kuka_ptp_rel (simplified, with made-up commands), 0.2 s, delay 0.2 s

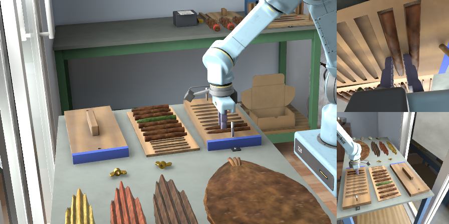R joints -47 31 -57 125 26 51 130, 450 15 38, 0 0 -100, 1 100 0, 18. Torso joints 397. Camera 813 1495 627, -13 -93 -34, -99 16 -5

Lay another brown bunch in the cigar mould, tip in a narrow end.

PTP_REL {A1 1.14, A2 0.80, A3 0.09, A4 -4.21, A5 -2.41, A6 3.92, A7 0.02}
GRIP(23.3)
